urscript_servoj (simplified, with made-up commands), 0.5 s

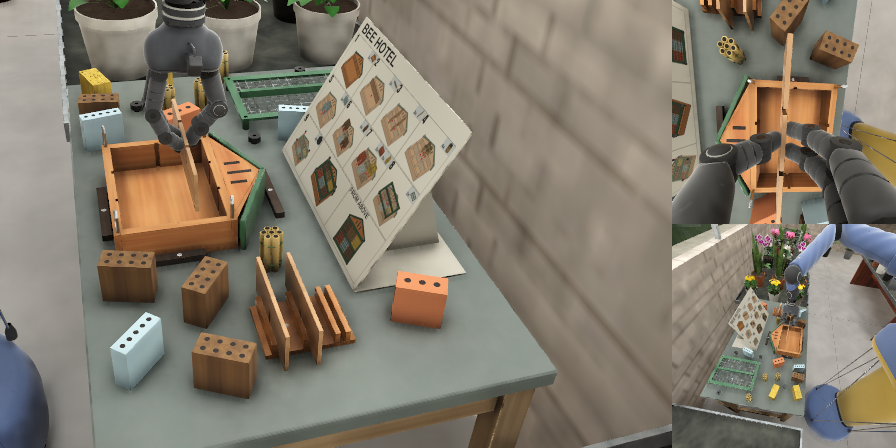R joints 99 66 -120 121 -73 -6 -27, 557 -437 170, -7 -3 -100, -98 17 6, 0, tips 0 -13 175, 15 9 177, -15 9 177. Torso joints 906. Base. Camera 282 -1409 754, 40 70 -60, 89 -45 7
servoj([1.7347, 1.1435, -2.1002, 2.1113, -1.2757, -0.1011, -0.4679])
rq_move(255)
set_thumb([0.000, -0.013, 0.175])
set_index([0.015, 0.009, 0.177])
set_middle([-0.015, 0.009, 0.177])
set_torso([0.906])
set_base([0.000, 0.000, 0.0000])

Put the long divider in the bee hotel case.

servoj([1.6881, 1.0657, -2.1257, 2.1608, -1.2230, -0.1548, -0.3527])
set_thumb([0.000, 0.010, 0.163])
set_index([0.015, -0.009, 0.169])
set_middle([-0.015, -0.008, 0.169])
set_torso([0.900])
set_base([0.000, 0.000, 0.0001])
